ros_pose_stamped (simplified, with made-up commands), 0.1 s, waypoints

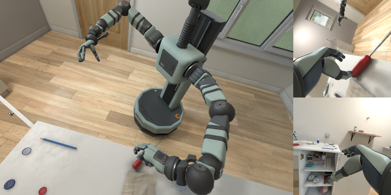R 550 -180 853, 11 79 -60, 88 20 43, 81, tips 13 -10 103, 18 89 104, 3 90 105, -11 90 102. L 586 383 829, 31 -26 -91, -18 93 -33, 44, tips 13 -11 105, 20 -67 105, 5 -67 105, -8 -34 55. Camera 716 444 1333, -46 -43 -78, -80 57 17
right_pose: {position: {x: 0.5497, y: -0.1803, z: 0.8526}, orientation: {x: -0.484, y: -0.752, z: -0.407, w: 0.187}}
right_gripper: {position: 0.0806}
right_thumb: {thumb_x: 0.0125, thumb_y: -0.0103, thumb_z: 0.1033}
right_index: {index_x: 0.0178, index_y: 0.0890, index_z: 0.1043}
right_middle: {middle_x: 0.0033, middle_y: 0.0896, middle_z: 0.1053}
right_ring: {ring_x: -0.0106, ring_y: 0.0899, ring_z: 0.1022}
left_pose: {position: {x: 0.5859, y: 0.3831, z: 0.8291}, orientation: {x: -0.116, y: 0.971, z: -0.153, w: 0.141}}
left_gripper: {position: 0.0438}
left_thumb: {thumb_x: 0.0126, thumb_y: -0.0109, thumb_z: 0.1045}
left_index: {index_x: 0.0201, index_y: -0.0672, index_z: 0.1054}
left_middle: {middle_x: 0.0051, middle_y: -0.0674, middle_z: 0.1054}
left_ring: {ring_x: -0.0083, ring_y: -0.0341, ring_z: 0.0552}

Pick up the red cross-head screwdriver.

right_pose: {position: {x: 0.5497, y: -0.1802, z: 0.8525}, orientation: {x: -0.484, y: -0.752, z: -0.407, w: 0.187}}
left_pose: {position: {x: 0.5855, y: 0.3828, z: 0.8284}, orientation: {x: -0.116, y: 0.971, z: -0.153, w: 0.141}}
left_gripper: {position: 0.0445}
left_thumb: {thumb_x: 0.0125, thumb_y: -0.0115, thumb_z: 0.1045}
left_index: {index_x: 0.0201, index_y: -0.0664, index_z: 0.1054}
left_middle: {middle_x: 0.0053, middle_y: -0.0675, middle_z: 0.1053}
left_ring: {ring_x: -0.0083, ring_y: -0.0340, ring_z: 0.0547}
